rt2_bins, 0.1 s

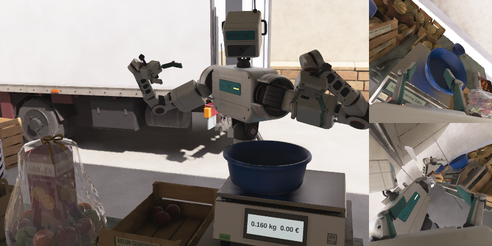R 394 -99 422, -40 91 -7, 84 34 -42, 144. L 260 745 349, 53 59 -61, 84 -45 31, 86. Camera 1155 1763 657, -39 -89 -24, -91 41 -3

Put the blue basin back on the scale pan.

0 128 128 128 128 128 128 0 126 125 133 128 128 128 98
